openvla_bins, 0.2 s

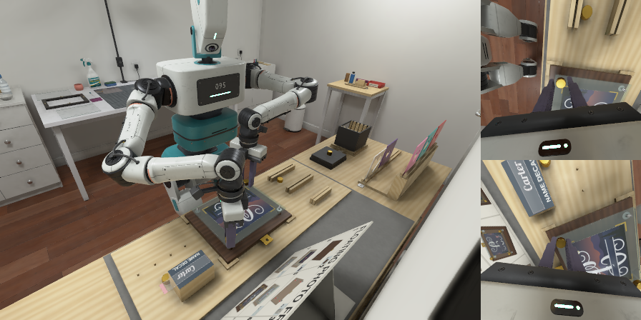R -31 228 685, -3 84 53, -19 -53 83, 24. L 22 83 918, -3 84 53, 84 31 -44, 34. Base. Camera 626, 3 -84 -53

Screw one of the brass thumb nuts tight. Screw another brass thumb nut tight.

128 128 128 130 59 84 78 128 128 128 130 59 84 75 128 128 128
